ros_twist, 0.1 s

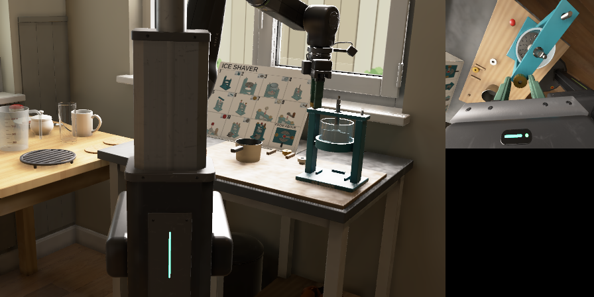R 329 -402 233, -1 1 -100, -100 3 1, 38. Base. Camera -1136 -4 505, 96 -9 -27, -9 -100 3

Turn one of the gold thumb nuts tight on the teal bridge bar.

twist: {linear: {x: 0.000, y: 0.000, z: 0.000}, angular: {x: 0.00, y: 0.00, z: 1.04}}
gripper: {position: 0.000}
cmd_vel: {linear: {x: 0.000, y: 0.000}, angular: {z: 0.00}}
